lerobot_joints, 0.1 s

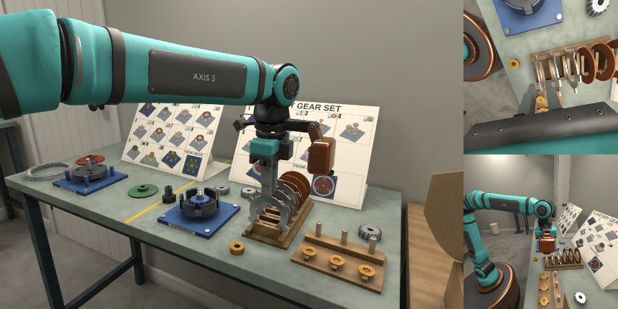R joints 19 3 95 0 82 72, 651 -201 129, 0 0 -100, 100 -1 0, 20. Camera 104 -405 406, 83 45 -32, 47 -88 -1
{"j1.pos": 18.9, "j2.pos": 2.5, "j3.pos": 95.0, "j4.pos": 0.1, "j5.pos": 82.2, "j6.pos": 71.9, "grip.pos": 18}

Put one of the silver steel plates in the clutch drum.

{"j1.pos": 18.8, "j2.pos": 2.5, "j3.pos": 95.3, "j4.pos": 0.1, "j5.pos": 81.9, "j6.pos": 71.9, "grip.pos": 18}
